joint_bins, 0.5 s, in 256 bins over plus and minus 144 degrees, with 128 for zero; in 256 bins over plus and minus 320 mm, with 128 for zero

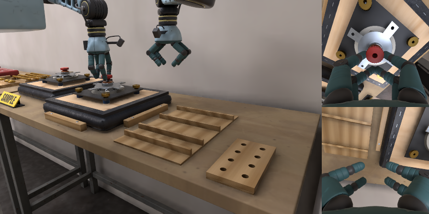R joints 64 52 -69 106 75 -94 -50, 463 -215 149, 0 0 -100, -18 98 0, 38, tips 19 -27 112, 19 27 111, -19 27 111, -19 -27 111. L joints 94 16 -109 111 -93 72 -51, 345 -6 122, 0 -1 -100, -83 -55 0, 29, tips 19 22 130, 19 -24 131, -19 -6 125, -19 5 125. Torso joints 740. Base. Camera -182 -669 255, 76 58 -30, 60 -80 -3

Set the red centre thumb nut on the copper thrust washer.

129 128 127 128 129 128 128 87 128 128 128 128 128 128 128 128 128 128 128 128 129 127 127 125 130 127 73 33 128 128 128 128 128 128 128 128 128 128 128 128 127 128 128 128
